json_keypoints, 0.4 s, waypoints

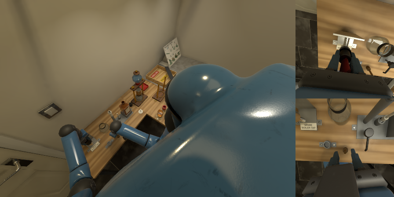R 452 -85 96, 28 9 -96, 29 -96 0, 40. L 556 99 127, 0 0 -100, 11 -99 0, 33. Base. Camera 79 -56 914, 40 -46 -79, -75 -66 0
{"right": {"points": [417.8, -95.5, 210.7, 443.1, -56.7, 96.1, 460.5, -113.8, 96.1]}, "left": {"points": [556.4, 98.8, 246.6, 559.1, 72.8, 126.6, 553.6, 125.1, 126.6]}, "base": [0.0, 0.0, 0.000]}

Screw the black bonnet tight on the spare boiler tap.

{"right": {"points": [418.1, -95.5, 210.7, 443.3, -56.6, 96.1, 460.7, -113.8, 96.1]}, "left": {"points": [556.5, 99.0, 245.4, 555.9, 79.0, 125.4, 557.0, 119.0, 125.4]}, "base": [0.1, -0.1, 0.000]}
